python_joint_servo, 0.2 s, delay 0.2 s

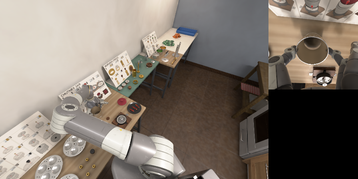R joints -51 76 -53 81 -95 -67 -120, 660 201 87, 0 0 -100, 50 -87 0, 90, tips 0 -61 176, 30 117 163, 0 52 178, -30 117 164. Torso joints 927. Base. Camera 13 122 975, 61 -30 -74, -44 -90 0
arm.servo_j([-0.882, 1.326, -0.920, 1.410, -1.660, -1.171, -2.093])
arm.gripper.move(0.090)
arm.move_thumb(0.000, -0.061, 0.176)
arm.move_index(0.030, 0.117, 0.163)
arm.move_middle(0.000, 0.052, 0.178)
arm.move_ring(-0.030, 0.117, 0.164)
torso.move(0.927)
base.move(0.000, 0.000, 0.000)

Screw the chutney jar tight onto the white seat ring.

arm.servo_j([-1.040, 1.149, -0.955, 1.788, -1.531, -0.974, -2.389])
arm.gripper.move(0.075)
arm.move_thumb(0.000, -0.044, 0.175)
arm.move_index(0.030, 0.104, 0.172)
arm.move_middle(0.000, 0.028, 0.175)
arm.move_ring(-0.030, 0.104, 0.172)
torso.move(0.926)
